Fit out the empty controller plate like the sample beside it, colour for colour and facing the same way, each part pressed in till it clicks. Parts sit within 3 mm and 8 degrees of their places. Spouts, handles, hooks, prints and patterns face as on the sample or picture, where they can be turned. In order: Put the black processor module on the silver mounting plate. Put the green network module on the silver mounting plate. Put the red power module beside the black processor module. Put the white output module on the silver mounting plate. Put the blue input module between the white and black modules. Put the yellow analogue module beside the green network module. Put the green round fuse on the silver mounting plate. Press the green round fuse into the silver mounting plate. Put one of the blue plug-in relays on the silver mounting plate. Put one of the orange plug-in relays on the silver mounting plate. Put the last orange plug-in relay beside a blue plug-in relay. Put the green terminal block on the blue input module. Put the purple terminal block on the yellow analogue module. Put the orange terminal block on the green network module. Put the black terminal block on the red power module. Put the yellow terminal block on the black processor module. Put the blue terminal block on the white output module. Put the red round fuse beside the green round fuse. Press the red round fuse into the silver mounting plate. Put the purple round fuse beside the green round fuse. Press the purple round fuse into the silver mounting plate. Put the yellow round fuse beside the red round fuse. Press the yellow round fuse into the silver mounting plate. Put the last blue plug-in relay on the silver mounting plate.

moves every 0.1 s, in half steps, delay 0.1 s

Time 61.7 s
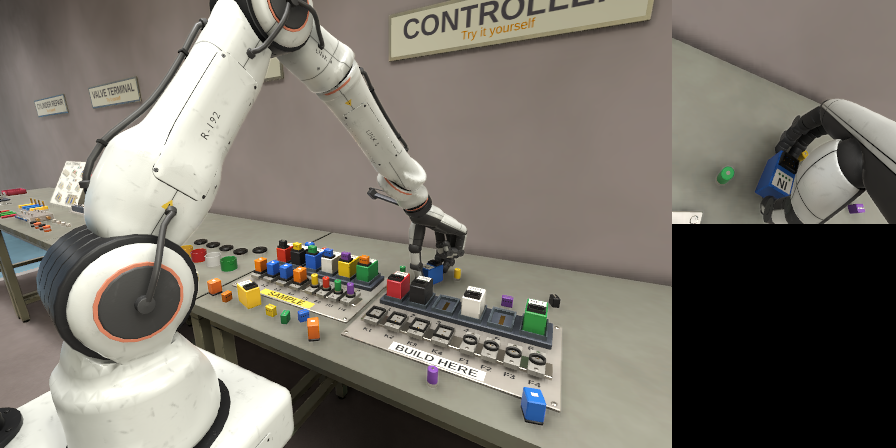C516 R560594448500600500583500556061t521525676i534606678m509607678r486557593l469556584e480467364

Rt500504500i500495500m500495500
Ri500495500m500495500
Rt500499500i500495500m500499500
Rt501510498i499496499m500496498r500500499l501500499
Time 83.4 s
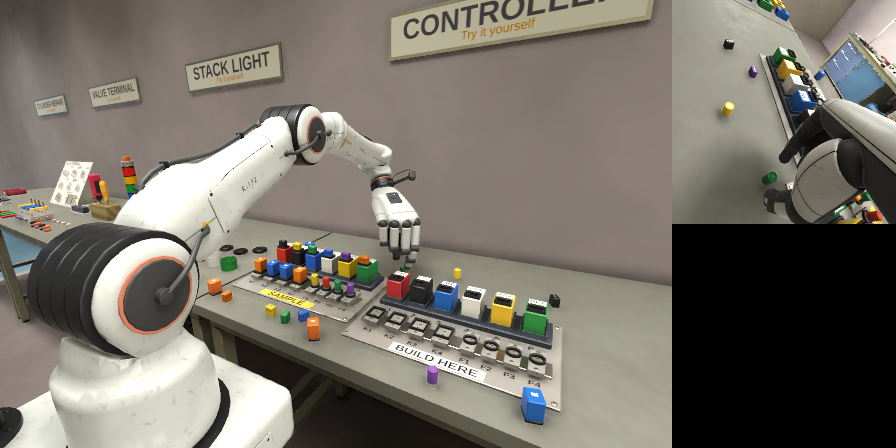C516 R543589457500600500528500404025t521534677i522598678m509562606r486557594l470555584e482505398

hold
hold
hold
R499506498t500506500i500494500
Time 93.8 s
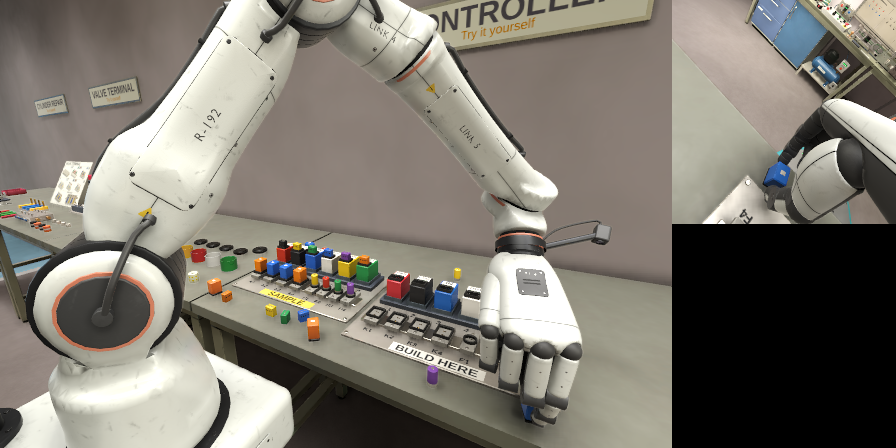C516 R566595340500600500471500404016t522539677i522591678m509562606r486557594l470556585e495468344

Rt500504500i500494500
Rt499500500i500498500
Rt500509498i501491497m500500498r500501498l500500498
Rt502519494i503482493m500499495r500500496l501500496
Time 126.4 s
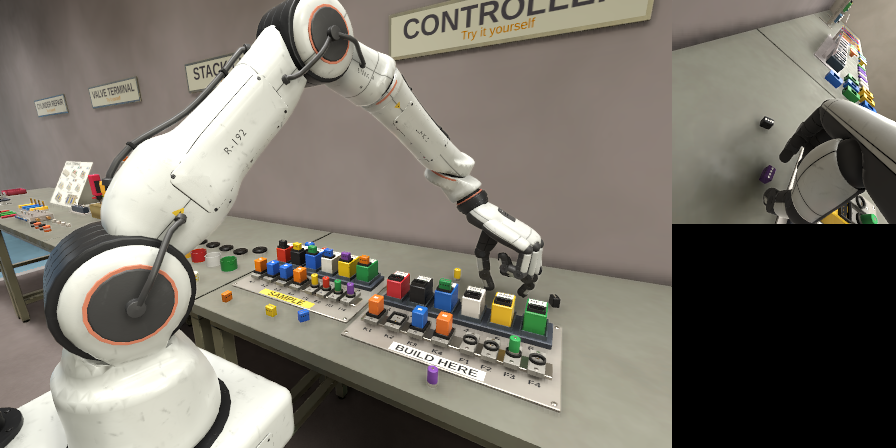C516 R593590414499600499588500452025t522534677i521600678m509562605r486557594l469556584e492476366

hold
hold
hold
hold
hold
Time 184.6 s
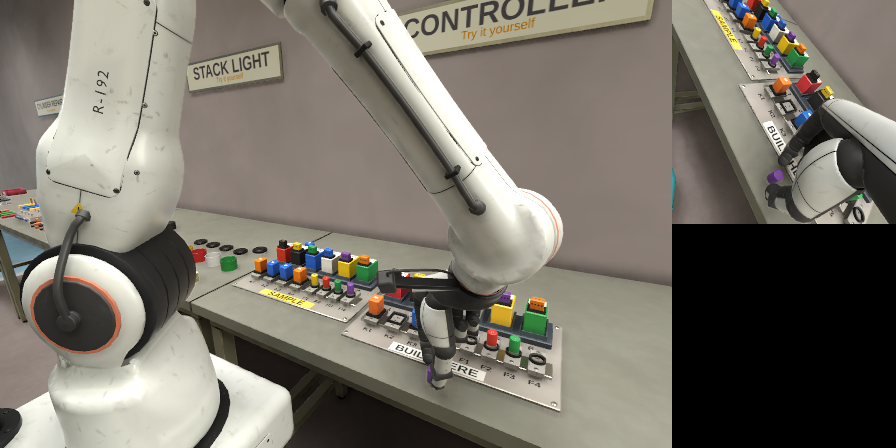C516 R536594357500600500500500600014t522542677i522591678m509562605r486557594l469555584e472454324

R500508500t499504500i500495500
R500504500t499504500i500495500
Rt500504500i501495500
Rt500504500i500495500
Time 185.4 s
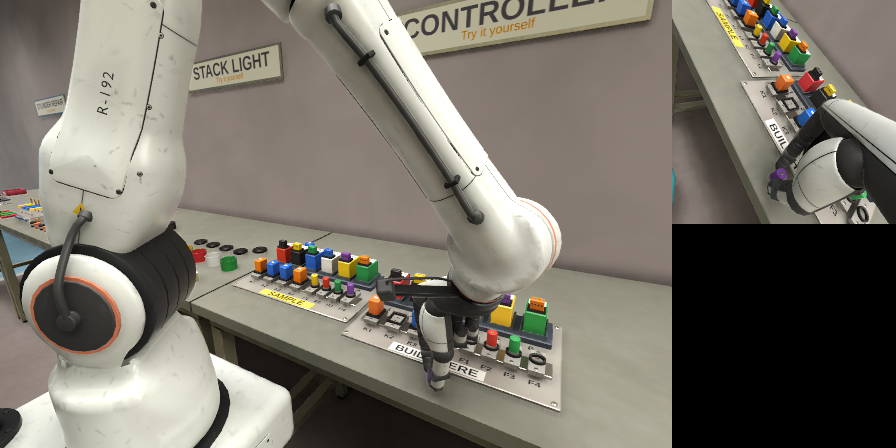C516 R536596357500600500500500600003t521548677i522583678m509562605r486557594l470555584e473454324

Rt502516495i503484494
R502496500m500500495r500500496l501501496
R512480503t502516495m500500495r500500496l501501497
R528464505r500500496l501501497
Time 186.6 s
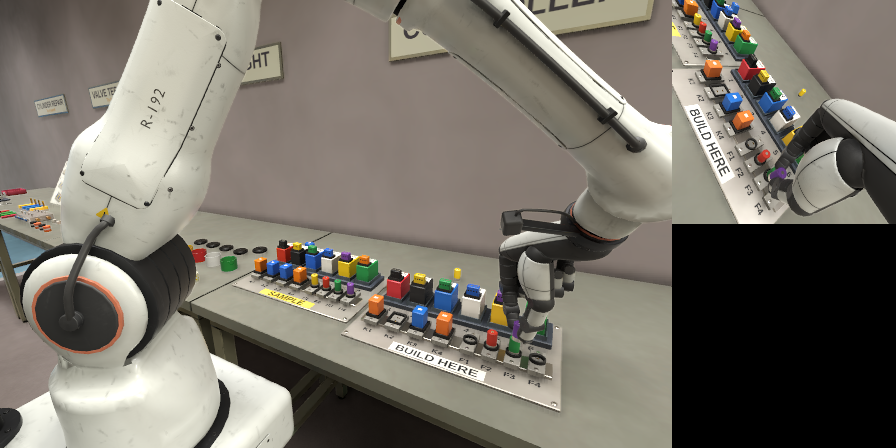C516 R573580362499600501505499600001t521550676i523581678m509563590r486560580l469559573e488461325

R534536504501502496500m500501499r499502499
R516528502
R504514501
R498504500
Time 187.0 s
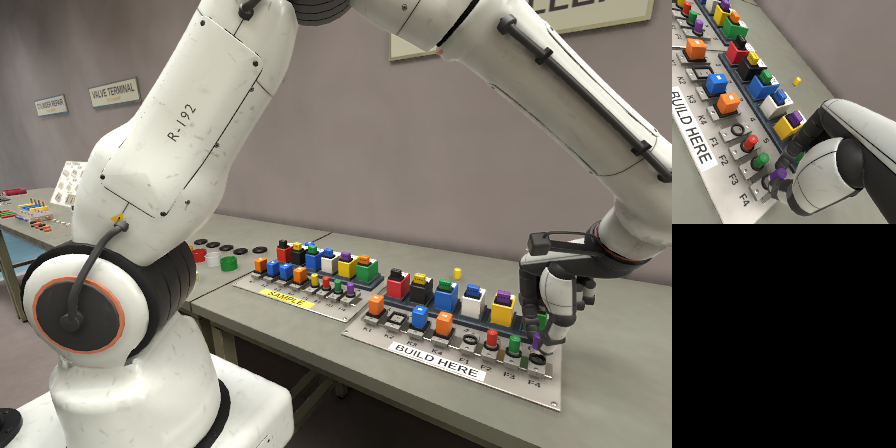C516 R580587363499600502506498600002t521550676i523581678m509564589r485561579l469560572e497467326

hold
hold
R499504498
R499510496
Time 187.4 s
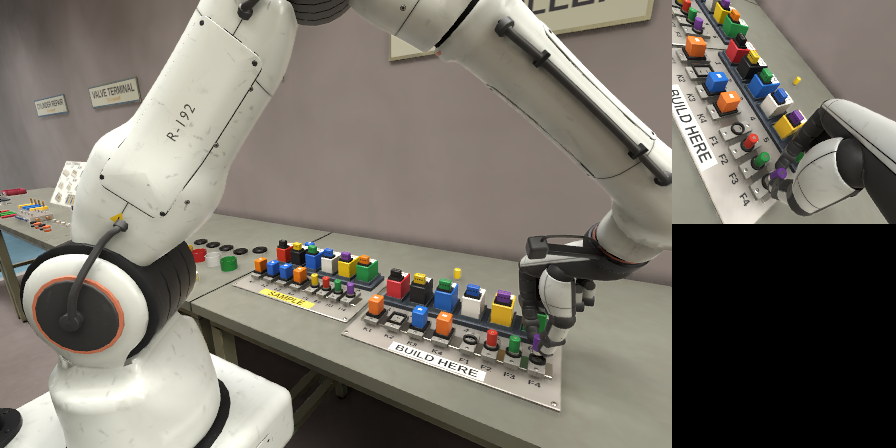C516 R580587362500600502506498600002t521550676i523581678m509564589r485561579l469560572e497467326

R497512497
R496510499
R498508500
R498506500t504515495
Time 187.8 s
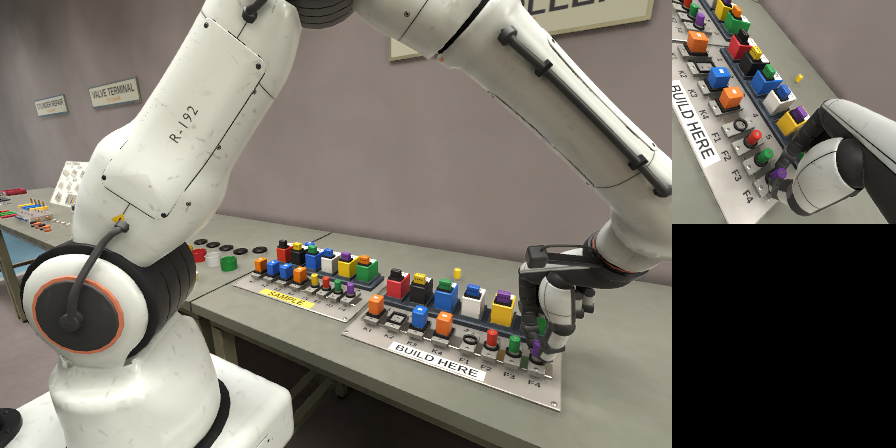C516 R580590362500600502506498600002t521550676i523581678m509564589r485561579l469560572e498468326

R498504500
hold
hold
R498502500t502511497i501489497
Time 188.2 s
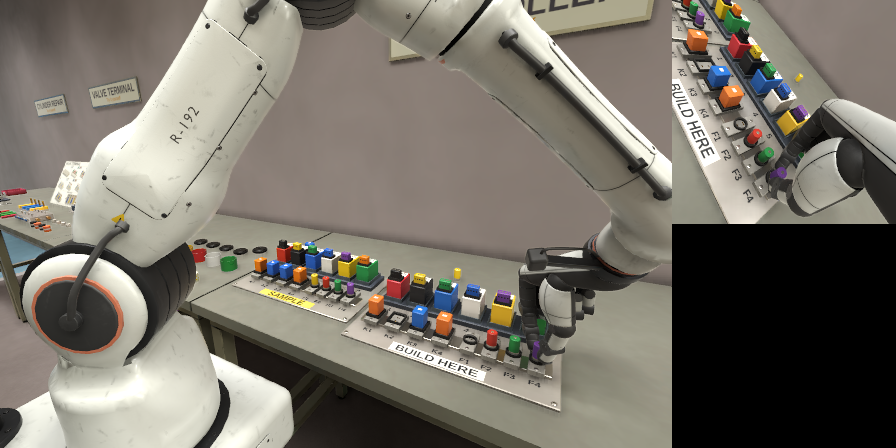C516 R580590362500600502506498600002t522550676i523581678m509564589r485561579l469560572e498468326

R498500500t500504499i500496499
Rt500499500i500501500
R498500500t500499500
Rt500498500i500501500
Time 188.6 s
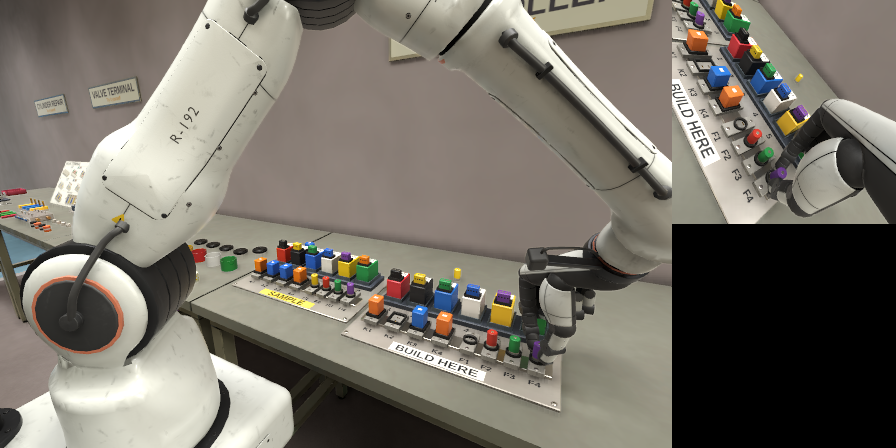C516 R580590362500600502506498600004t521548676i523583678m509564589r485561579l469560572e498468326

Rt500498500i500502500
Rt500494500i499507500m500499502r500499502l500499502
R498494501t500489500i499514499m500500503l500500504
R498478501t500489500i499513500m500498510r500497508l500498505
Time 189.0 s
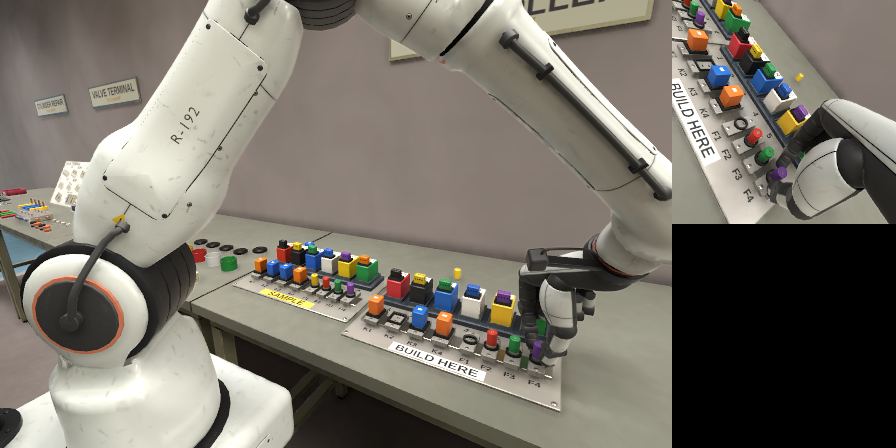C516 R580590362500600502506498600015t521541676i522591678m509563591r486560581l468559574e498468326

R498462500m500499506r500498505l501497508
R498464489m499499510r501496506
R499478479m500498506r500497505l501500502
R499490469m500499505l501500502
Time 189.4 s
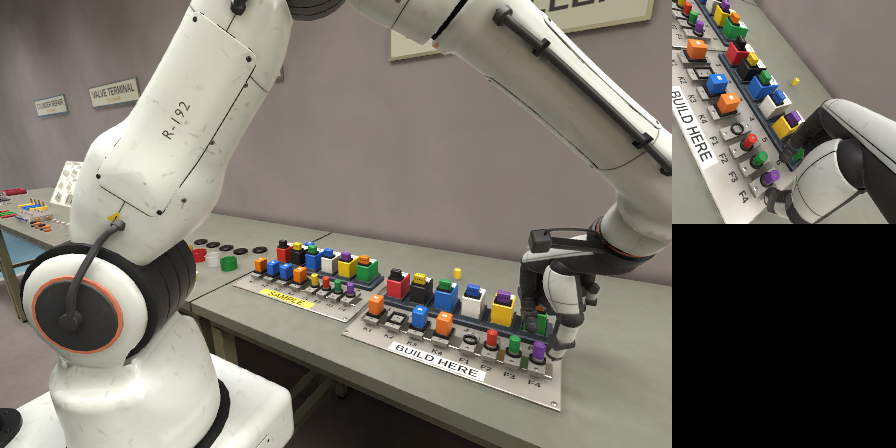C516 R580584360500600502506498600024t521535676i522599678m509561602r486556589l469556582e495466325

R501496463498500500500m500501503r500500503l501500502
R501502469r500501502
R500506484498500501500l500499502
R498516493r500501502
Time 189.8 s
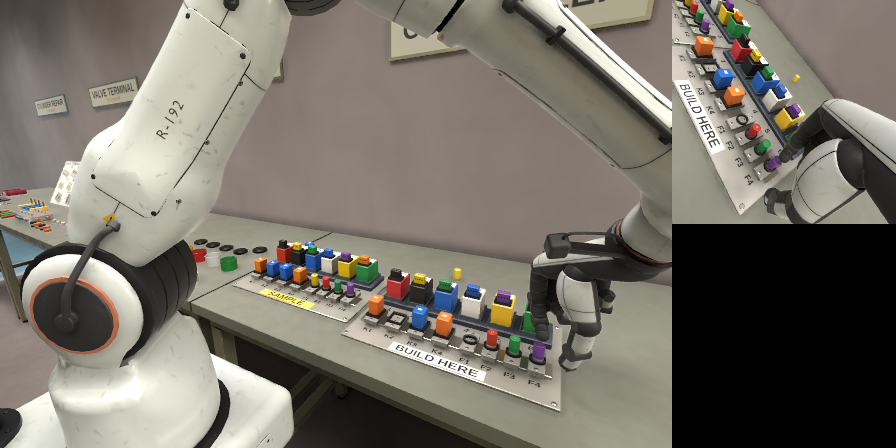C516 R580584354501600501506499600025t521534676i522599678m509562605r486556592l470556583e495466323

R495524497i499500500r500501501
R493536496l501500500
R493544494
R494546492
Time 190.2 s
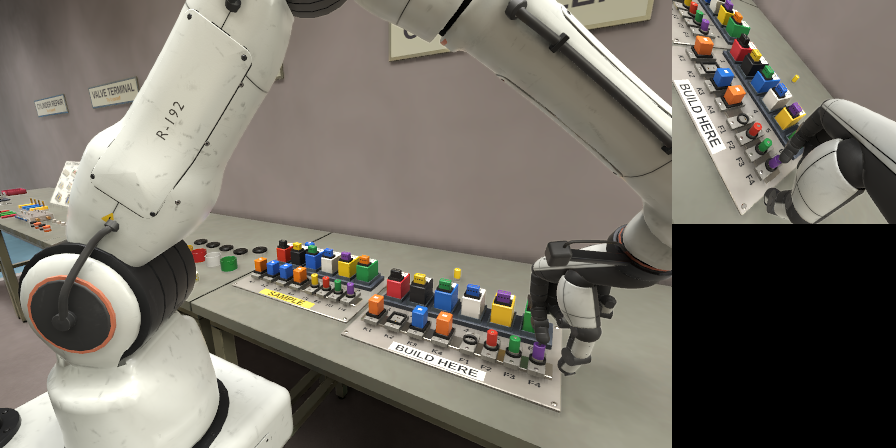C516 R580585354501600504507496600025t521534676i521598677m509562605r486557594l470555585e497467322

R494540490
R497520495i500501502
R500498502i500500502
R500480518
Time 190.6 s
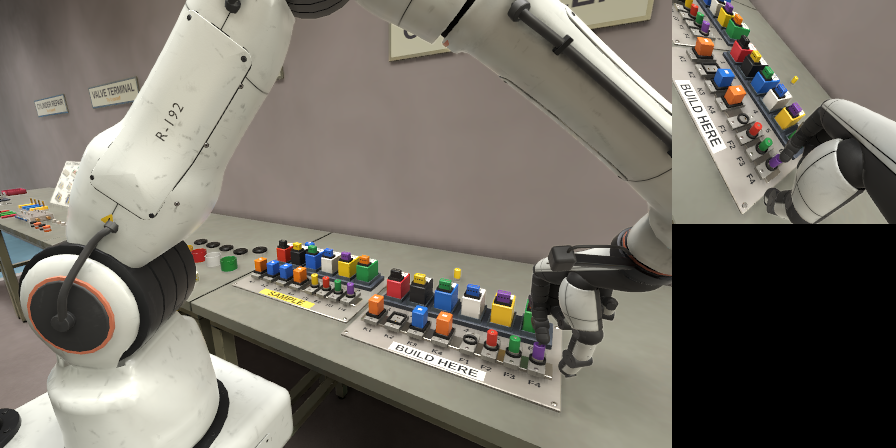C516 R580584353500600504506496600025t521534676i521600678m509562605r486557594l470555585e496467322

R499466539492498500500
R499452566496494499500
R496452587498494500500i500499499
R494462601498494500500
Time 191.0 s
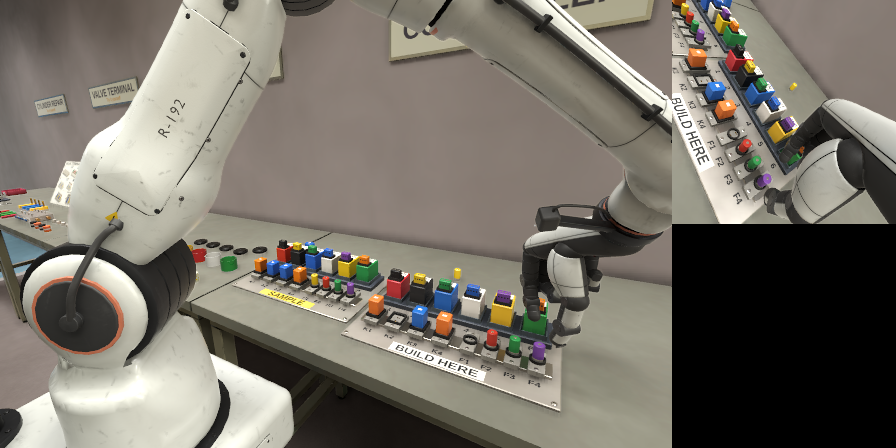C516 R580576366500600500503500600025t521534676i521600679m509562605r486557594l470555585e493464327

R495474606500492500500
R497488608502492500500
R497496606502494499500
R495500608502494499500
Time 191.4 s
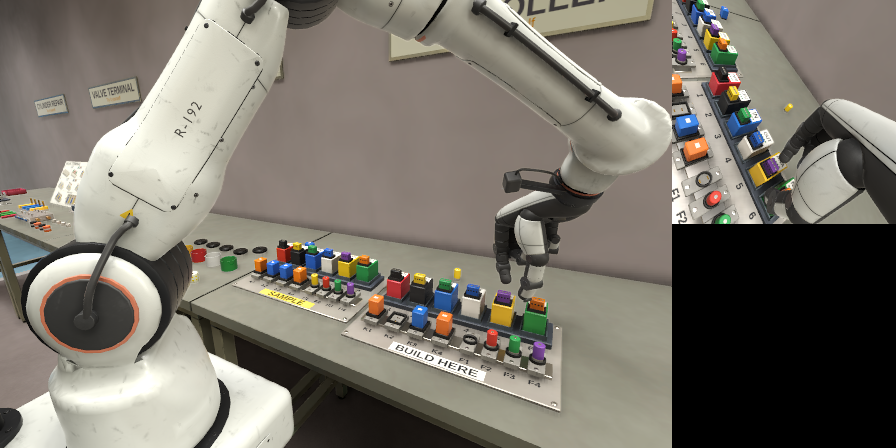C516 R580573390500600499498501600025t521534676i522599678m509562605r486557594l470555585e495466336

R495502608502492499500
R495514606502492499500
R498524604502494499500
R498532604502494499500
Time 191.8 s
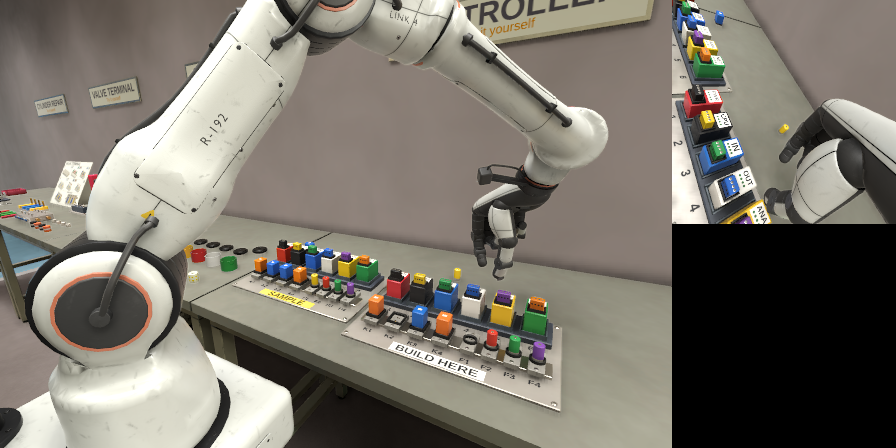C516 R579576413500600499492501600025t521534676i522599678m509562605r486557594l470555585e499472346

R496534602502492499500
R497534600504492499500
R497534598504494499500
R497534590502496499500
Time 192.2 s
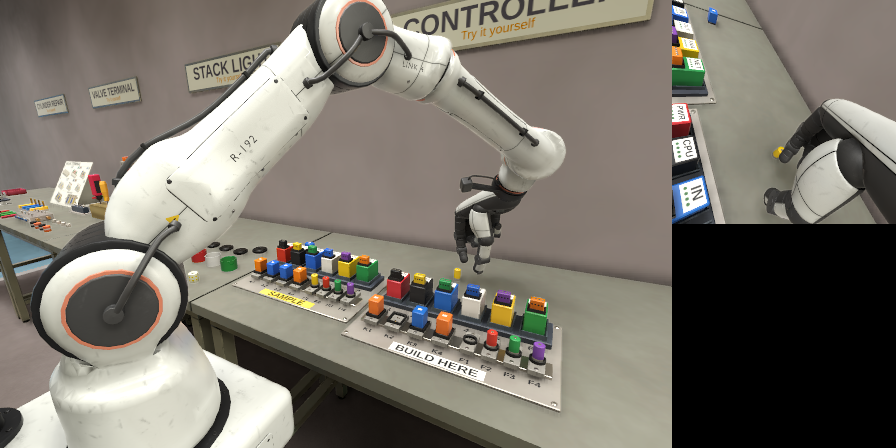C516 R579583436499600499486501599025t521534676i522599678m509562605r486557594l470555585e505482358

R498530578503496497500
R500522553505496497500
R499516531
R502508511
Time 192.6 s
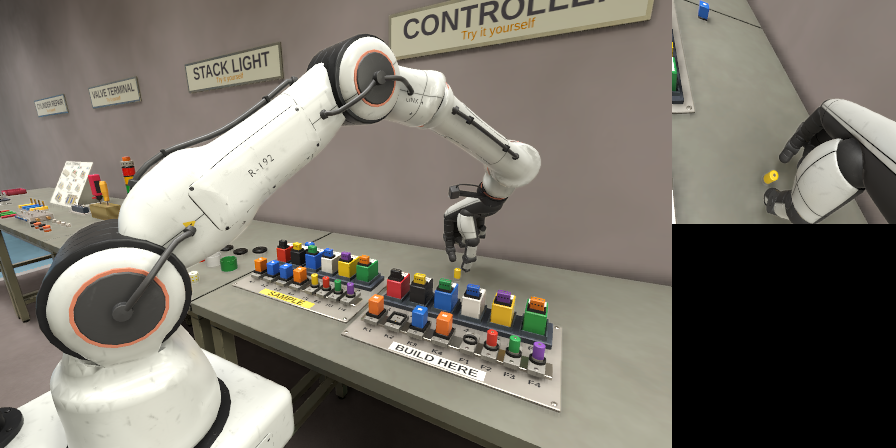C516 R578588449500600499483501599025t521534676i522599678m509562605r486557594l470555585e507490365

hold
hold
hold
hold
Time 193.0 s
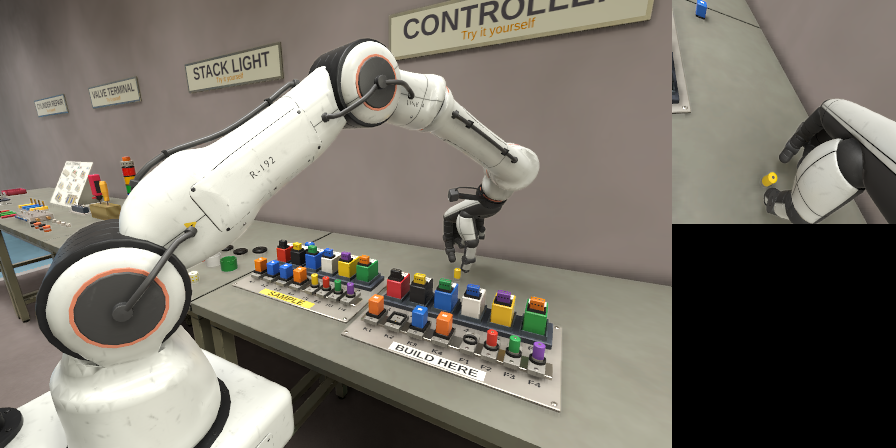C516 R579589449500600500484500599025t521534676i522599678m509562605r486557594l470555585e507490365

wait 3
R499498498
hold
hold
R498508500t500501500i500498500
R498516500t500503500i500495500
R498522500
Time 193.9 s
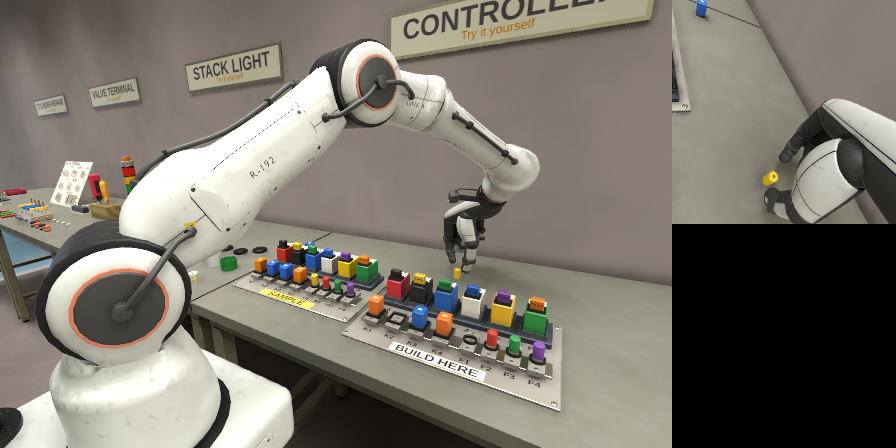C516 R579591449500600500484500599023t521536676i522597678m509562605r486557594l470555585e508491365

R498520500t500503501i500495500
R496516499t500503501i500495500
R498512500t500504500i500495500
R499506498t500506500i500495500
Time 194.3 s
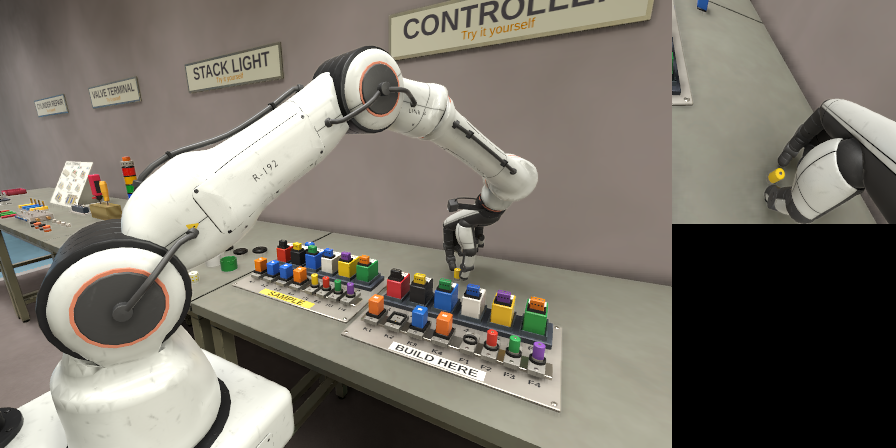C516 R578594449500600500484500599017t521539677i522592678m509562605r486557594l470555585e508492365

R499502498t500505500i500495500
Rt500505500i500495500
Rt500505500i501495500
Rt500505500i501495500
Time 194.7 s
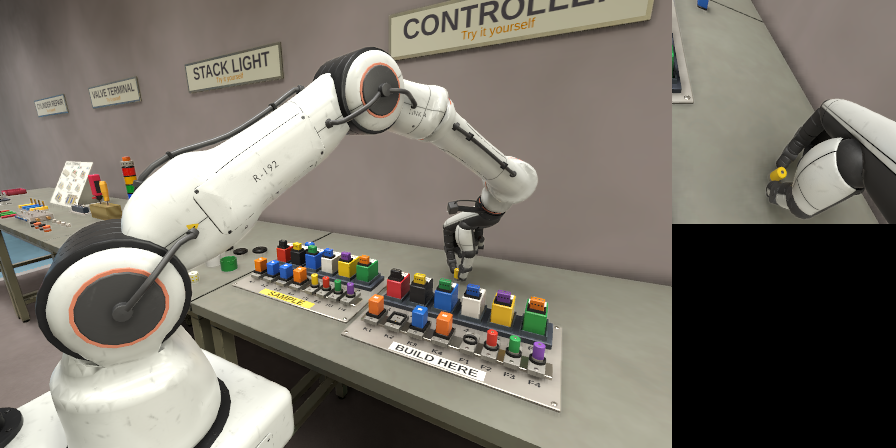C516 R578595449500600500484500599006t522546677i522585678m509562605r486557594l470555585e509492365

Rt500505500i501495500
Rt500501499i500498499
Rt500507497i500493497m500500498r500501498l500500499
Rt501513496i502487496m500499495r500500496l500500496
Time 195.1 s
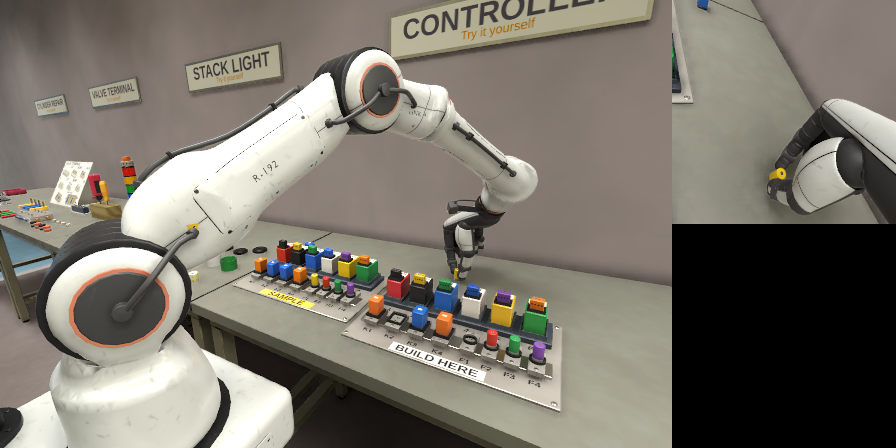C516 R578595449500600500484500599003t522548677i523582678m509562605r486557594l470555585e509492365

R499496498t501517495i502485495r500500496l501501496
R495480486m500500495r500500496l501501496
R491462469t502516495i503485494m500500495r500500496l501501496
R485448443500498500500r500501496
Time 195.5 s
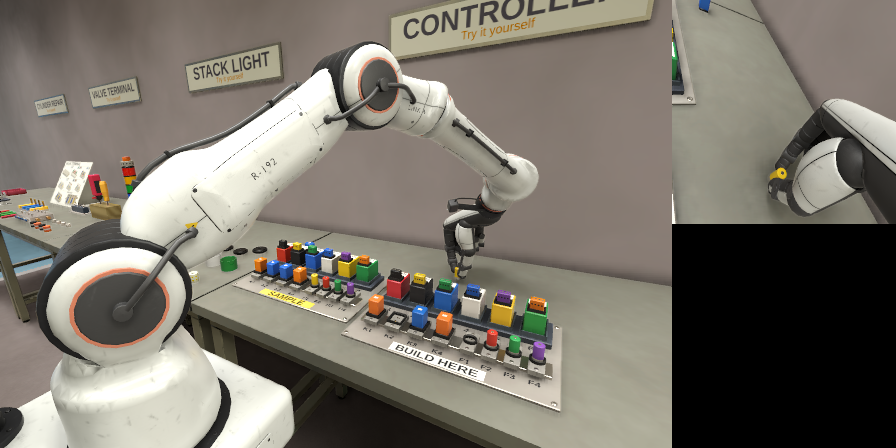C516 R578591446500600501484499599001t521549676i523581678m509562598r486557587l470557579e507488363

R476446420i502485495m500500496r500501496l500501497
R473444407m500500496r499501496l500501497
R473446407500498502500
R471446407m500500496r499501497l500501497
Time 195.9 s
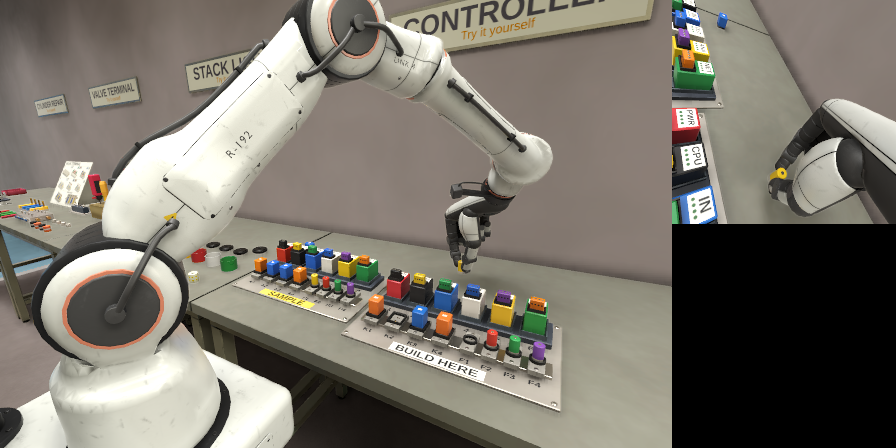C516 R573580428501600502483499598001t520549676i523581678m509562593r486558583l470558575e499474352

R471450405
R470458402m500501497r500502498l500501498
R471468398497498503500
R470480394
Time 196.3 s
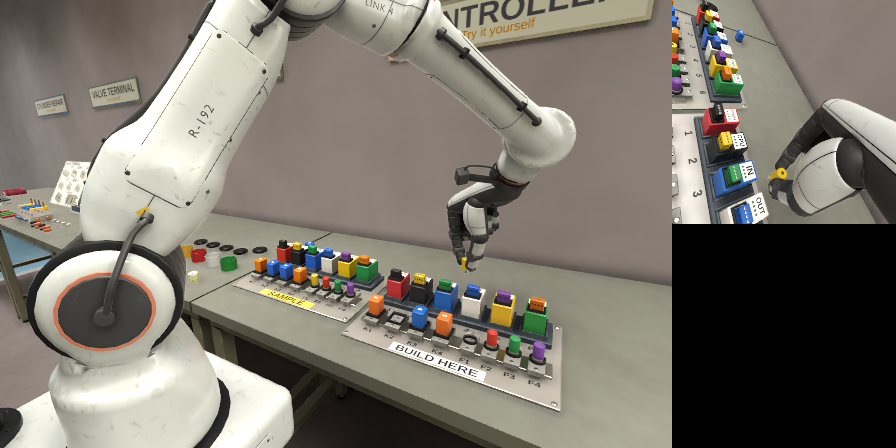C516 R566571406501600502482498598001t520549676i523581678m509563590r486560580l469559573e489464341

R469498396499498504500t504516496m500501499r499502499
R472526403
R475550414498498501500
R479562431498498501500
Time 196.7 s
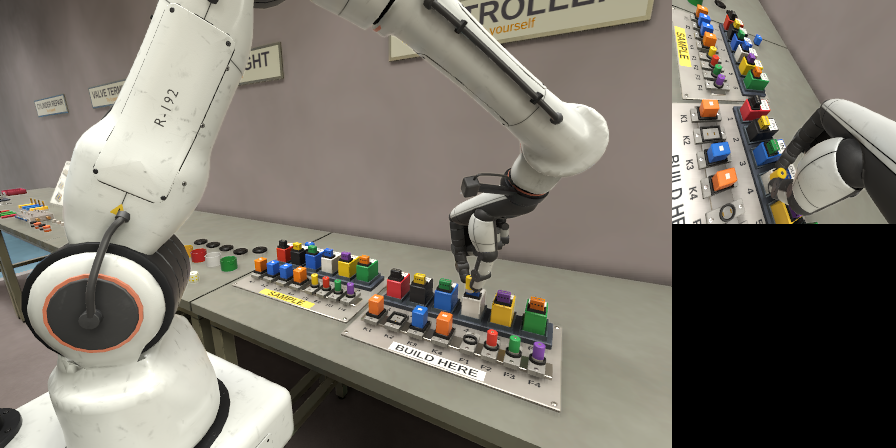C516 R561576386501600503481498598002t521549677i523581678m509564589r485561580l469559572e485460333

R482562444
R488548464
R493530480
R496514491
